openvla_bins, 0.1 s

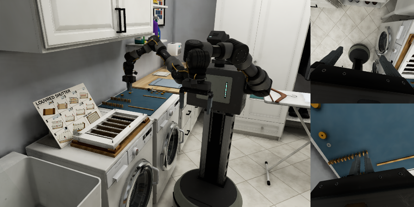R -224 -121 1879, 0 93 36, 90 16 -40, 13. L 169 21 924, 0 93 37, -86 -19 48, 110. Base. Camera 692, 0 -93 -37

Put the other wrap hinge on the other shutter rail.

135 121 147 128 128 128 31 128 128 128 128 128 128 255 128 128 128
